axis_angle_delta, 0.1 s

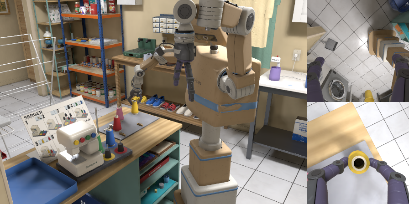R 298 -742 100, 8 -42 -91, -98 -18 0, 33, tips 0 -23 145, 0 26 147. L 328 460 614, 0 0 -100, 0 -100 0, 126, tips 0 75 146, 0 -74 147. Base. Camera 609 1259 906, -21 -91 -37, -97 23 -2

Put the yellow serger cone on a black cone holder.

right position: 0.0 0.1 0.1; gripper: 1.8; thumb: 0.0 3.0 -1.4; index: 0.0 -4.6 -2.6
left position: 0.0 0.0 0.0; rotation: -0.69 -0.73 0.00 0.1
base: 0.0 0.0 0.0
